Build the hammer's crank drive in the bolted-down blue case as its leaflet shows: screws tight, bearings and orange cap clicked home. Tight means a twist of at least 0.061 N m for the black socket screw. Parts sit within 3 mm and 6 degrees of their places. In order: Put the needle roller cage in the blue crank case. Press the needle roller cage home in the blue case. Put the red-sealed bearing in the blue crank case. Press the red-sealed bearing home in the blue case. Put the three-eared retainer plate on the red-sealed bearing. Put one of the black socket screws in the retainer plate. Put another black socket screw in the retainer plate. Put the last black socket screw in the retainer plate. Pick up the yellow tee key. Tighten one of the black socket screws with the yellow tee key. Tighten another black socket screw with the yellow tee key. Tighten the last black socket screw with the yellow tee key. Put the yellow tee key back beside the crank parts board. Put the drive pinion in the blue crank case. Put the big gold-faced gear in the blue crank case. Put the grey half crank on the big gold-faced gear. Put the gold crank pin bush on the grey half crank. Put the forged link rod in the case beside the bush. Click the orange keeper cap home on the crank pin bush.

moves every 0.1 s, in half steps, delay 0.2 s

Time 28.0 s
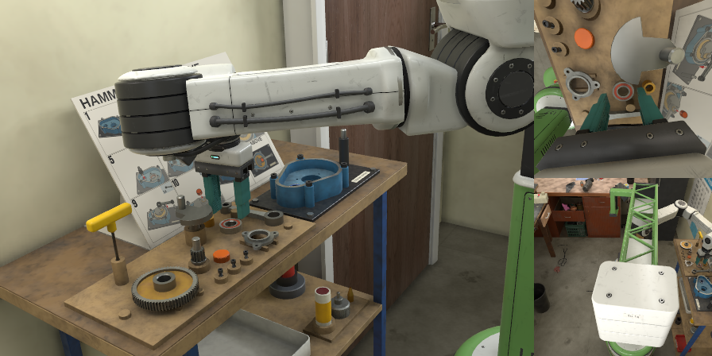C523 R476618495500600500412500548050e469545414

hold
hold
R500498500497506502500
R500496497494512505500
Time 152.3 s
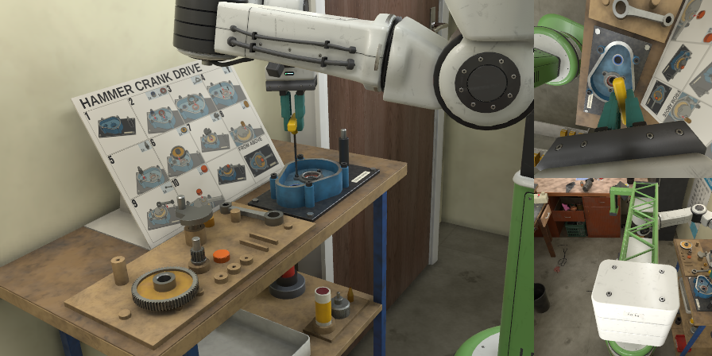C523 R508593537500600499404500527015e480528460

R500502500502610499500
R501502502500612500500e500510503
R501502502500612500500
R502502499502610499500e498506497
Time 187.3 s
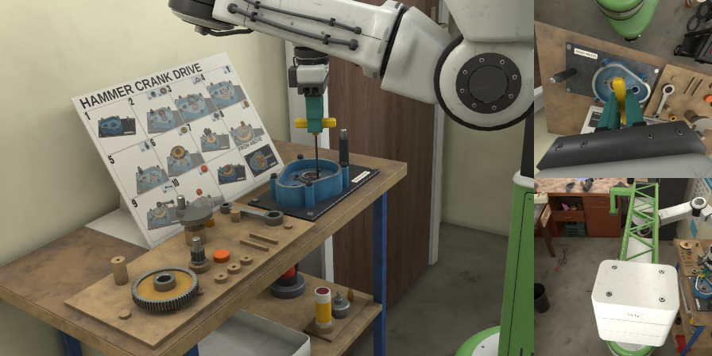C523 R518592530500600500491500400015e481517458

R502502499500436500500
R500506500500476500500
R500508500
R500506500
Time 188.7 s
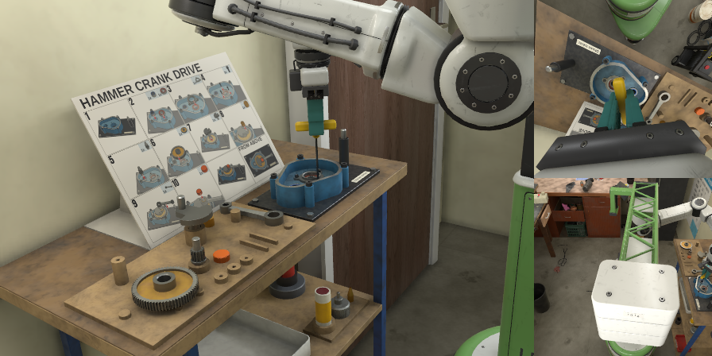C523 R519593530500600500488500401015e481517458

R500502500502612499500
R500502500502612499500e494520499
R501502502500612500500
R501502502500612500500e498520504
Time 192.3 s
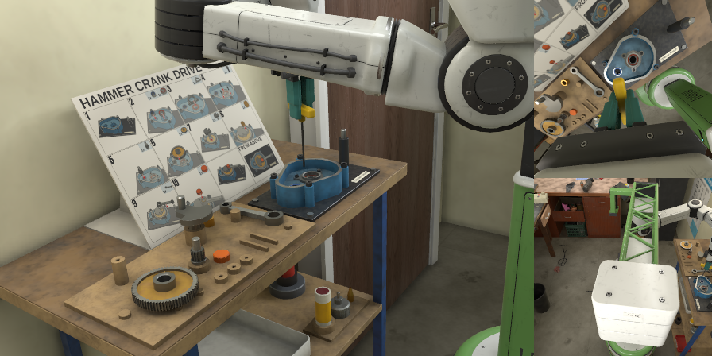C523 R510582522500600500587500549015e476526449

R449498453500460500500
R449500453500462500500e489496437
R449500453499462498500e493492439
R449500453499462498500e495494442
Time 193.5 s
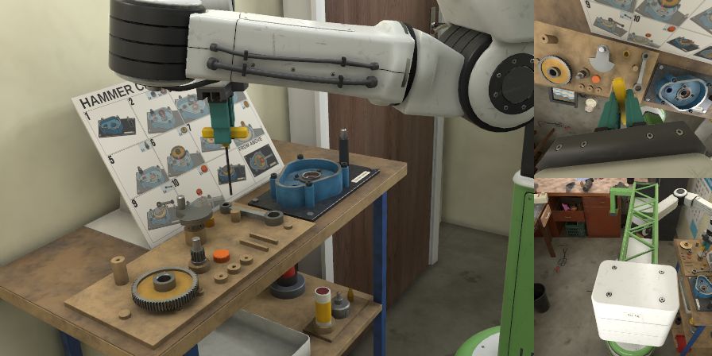C523 R476582492500600500518500598015e471524411

R449498453498462501500e508494457
R449500453500462503500e509494459
R447500454501462502500e511494460
R447500454500460500500
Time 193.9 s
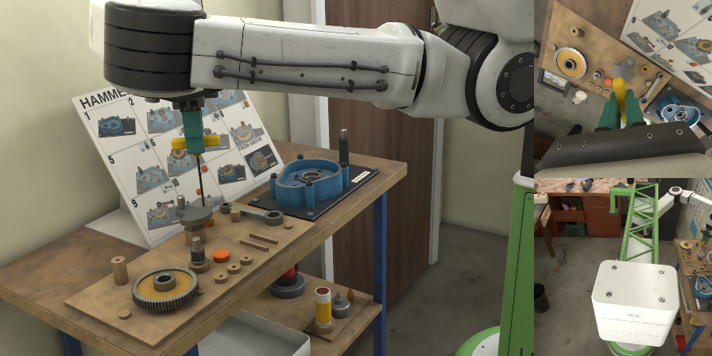C523 R465582482500600499488501599015e472524401

R449498453500460500500
R449500453500462500500
R448500452500462500500e509500471
R449500453498462501500e510494476
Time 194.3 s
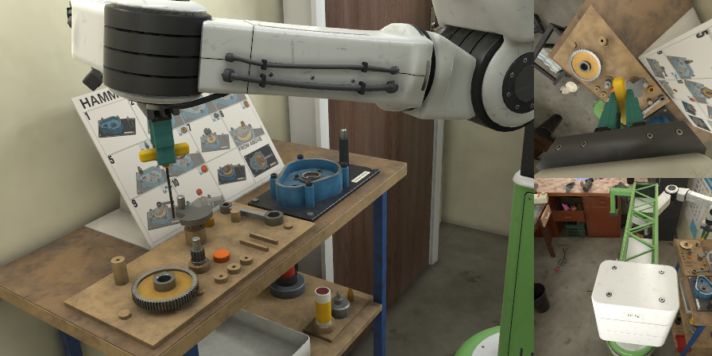C523 R453582472500600500460500592015e474524393

R449500453498462501500e510496476
R449504453500462500500e506504481
R451510456500462500500e506506481
R463522465500466500500e503508488
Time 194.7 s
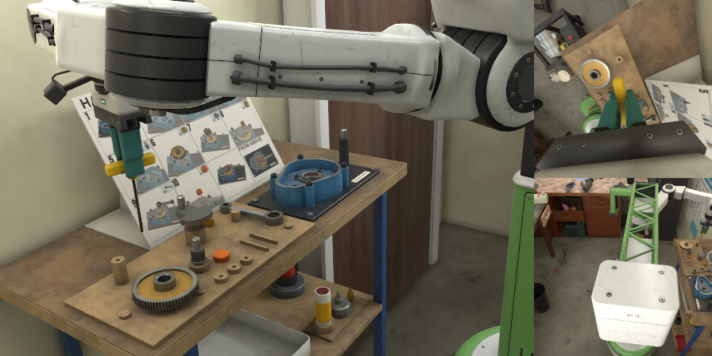C523 R442582461500600500436500577015e476524387

R474528477501472502500
R486524488501484502500
R498516497
hold
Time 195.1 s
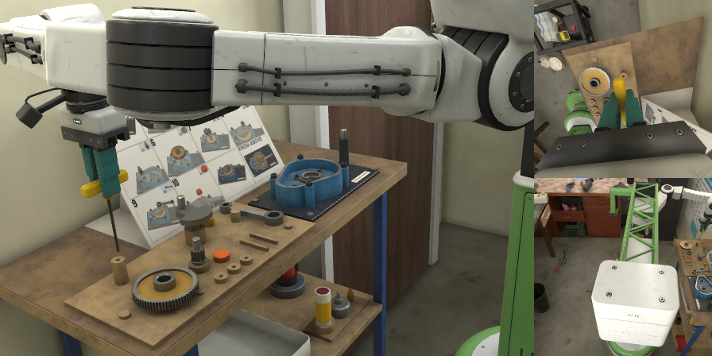C523 R435587455500600500420500561015e477526384

hold
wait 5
R500500500
R500506500
R501510502
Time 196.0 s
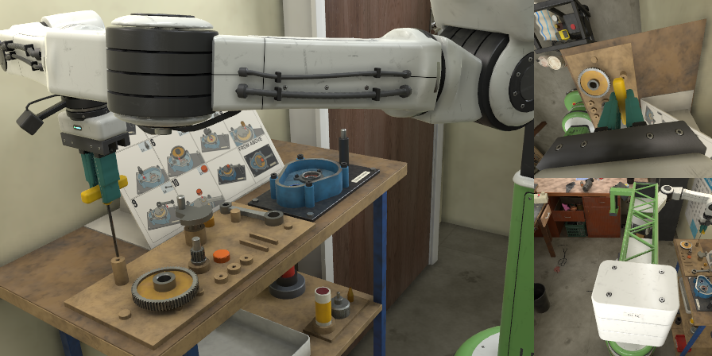C523 R434589455500600500419500559015e477527384

R501510502
R500510500
R500510500
R500510500
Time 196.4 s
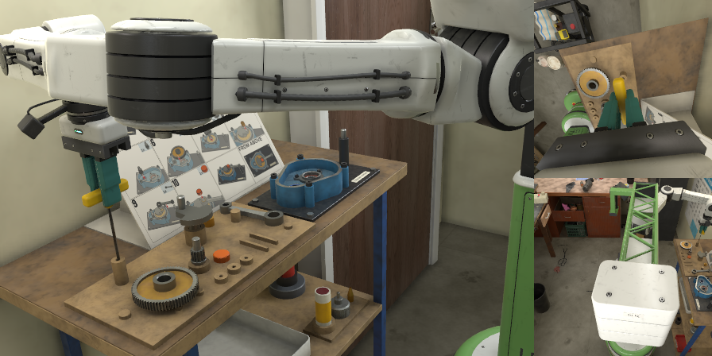C523 R434590455500600500419500559015e476528384

R501510502
R501510502
R500508500
R500508500
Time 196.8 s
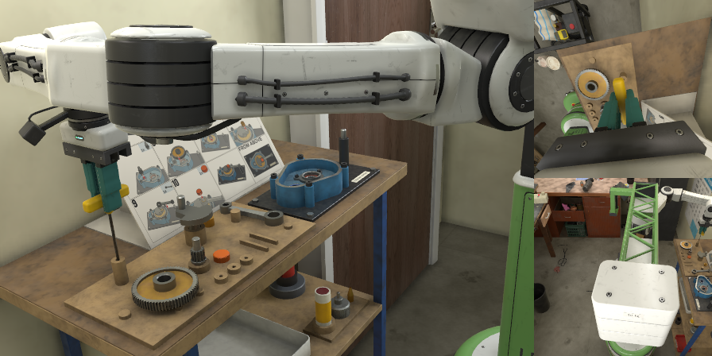C523 R434593455500600500419500559015e476529384

R500510500
R500510500
R502510499
R503510500
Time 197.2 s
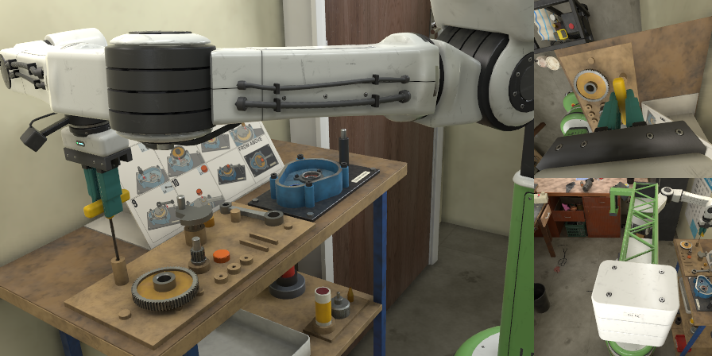C523 R434595455500600500419500559015e476531384

R501510502
R501510502499500498500
R500510500
R500510500
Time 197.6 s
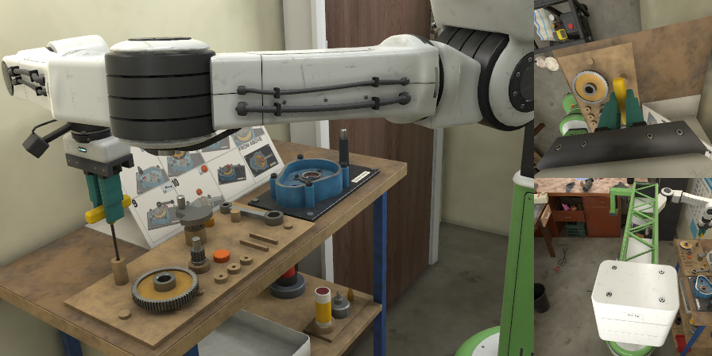C523 R434597455499600500419500559015e476532384

R500510500
R500508500
R500506500e500498500
Re502492499
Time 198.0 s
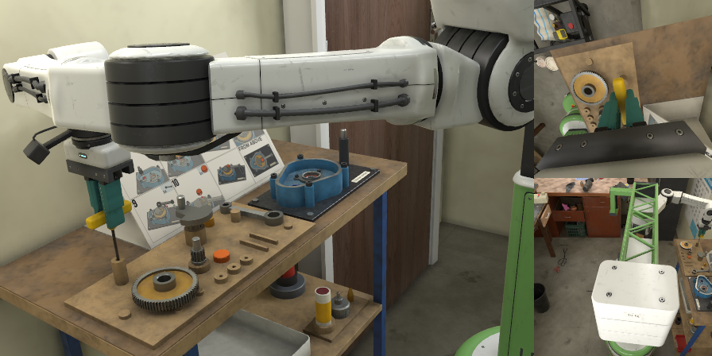C523 R434600455500600500419500559015e476534384

hold
R503500500
hold
hold
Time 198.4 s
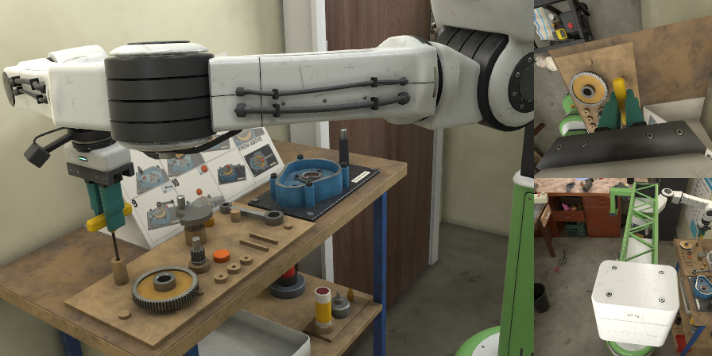C523 R434600455500600500419500559015e476533384

R500500500500500500512
hold
hold
hold
hold
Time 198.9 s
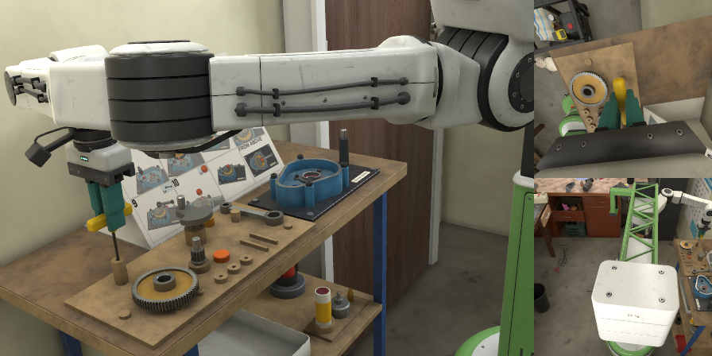C523 R434600455499600500419500559017e476533384

hold
hold
hold
hold
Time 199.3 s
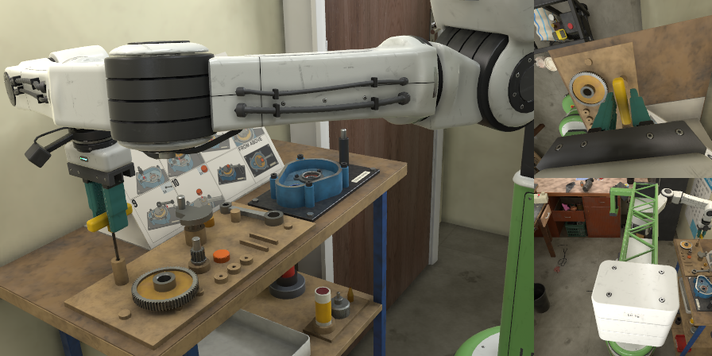C523 R434601455500600500419500559027e476533384

R500468500
R507440503
R539448509
R573480516e510480483
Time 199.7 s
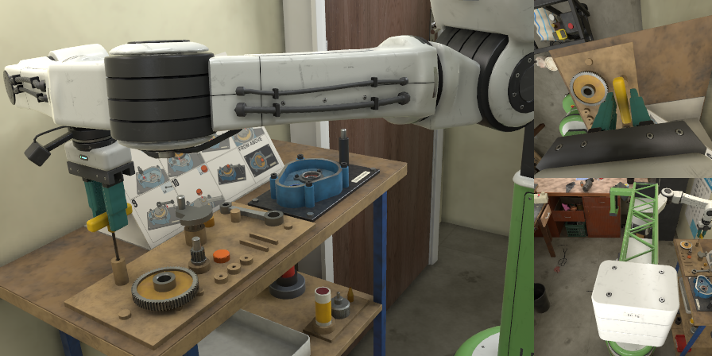C523 R434598455500600500419500559027e476532384

R592510522e506492488
R595532522e503506490
R590548521e499518496
R577554518e497522500
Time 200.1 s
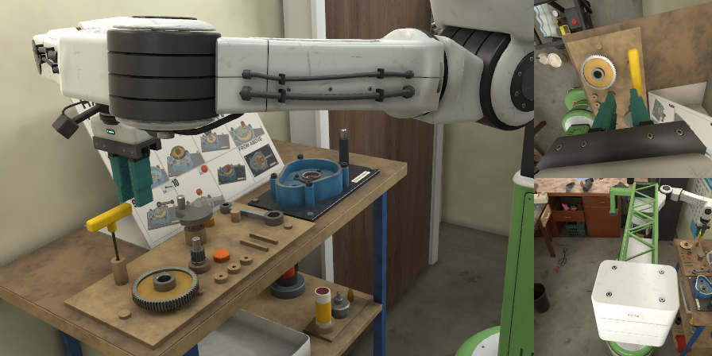C523 R447593458499600499419500559027e478527382

R552552514
R527544507
R512526503
hold
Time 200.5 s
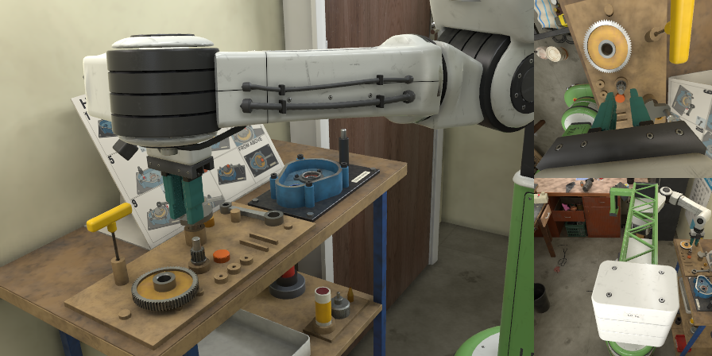C523 R463604462499600499419500559027e477532382

R500500500
hold
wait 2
R500512500
R500526500502500499500
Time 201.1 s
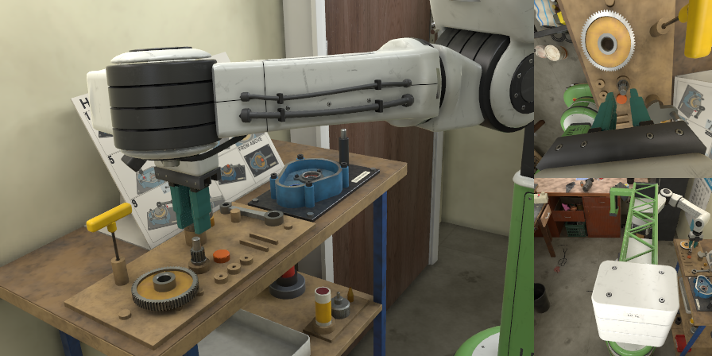C523 R465607462500600499419500559027e477534382

R501534502
R500534500500500500500
R500526500e498508501
R500516500
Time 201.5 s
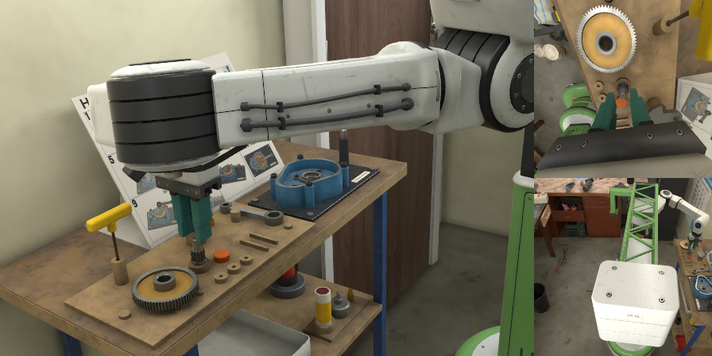C523 R465612462500600500419500559027e476537382

R500506500
hold
hold
hold
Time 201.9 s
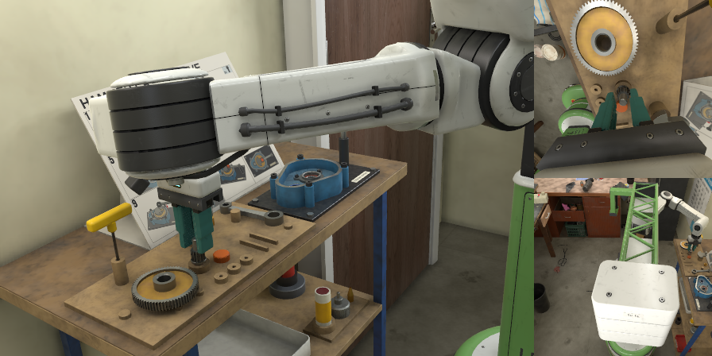C523 R465616462500600500419500559027e476539382

R500500500500500500473
hold
hold
hold
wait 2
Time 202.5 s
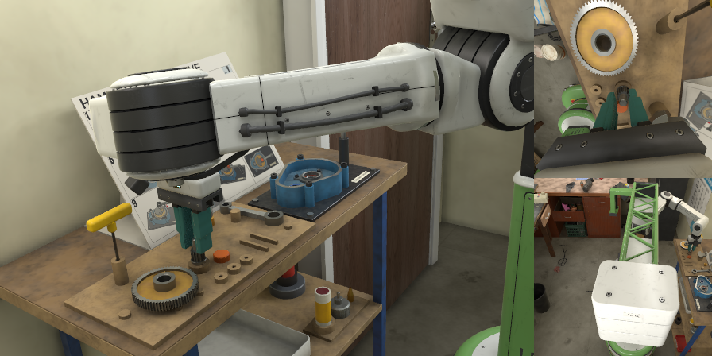C523 R465616462500600500419500559019e476539382

hold
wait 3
R501478502
R504458505
R518448529
